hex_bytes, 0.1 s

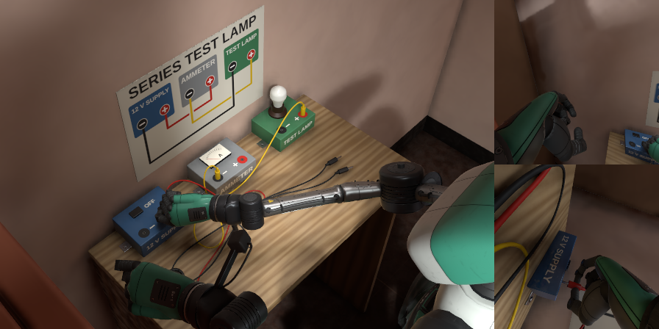R -194 1072 820, -57 33 75, -81 -12 -57, 1, tips 20 35 106, 22 56 108, 7 45 62, -10 43 56, -22 42 51. L -168 818 484, -30 74 60, 92 40 -3, 11, tips 17 -28 106, 17 -66 108, 6 -43 74, -10 -40 66, -21 -39 59. Base. Camera 1153, -1 76 65, 100 1 0

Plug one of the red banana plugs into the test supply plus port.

82A7F6805800800800FF37FF8197F38007E47E7800800800800800800800800800800800800800800800E1F800800800800800800800800800800800800800800800800800800
